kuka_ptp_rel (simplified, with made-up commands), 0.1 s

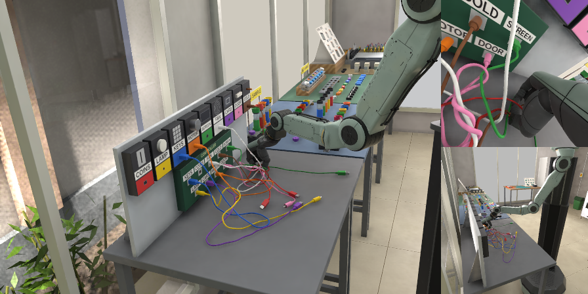R joints 75 22 68 3 -53 -4, 274 -616 856, 0 0 -100, 31 -95 0, 0, tips 21 49 129, 26 62 131, 8 53 76, -14 51 68. Torso joints 778. Base. Camera 825 767 1550, -26 -89 -36, -95 31 -8

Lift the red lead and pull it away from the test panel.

PTP_REL {A1 0.15, A2 -0.15, A3 0.56, A4 0.11, A5 -0.42, A6 -0.17}
SET_thumb({thumb_x 1.5, thumb_y 7.1, thumb_z -5.5})
SET_index({index_x 1.4, index_y -6.5, index_z -5.5})
SET_middle({middle_x 0.0, middle_y 0.1, middle_z 1.0})
SET_ring({ring_x 0.0, ring_y -0.4, ring_z 1.0})
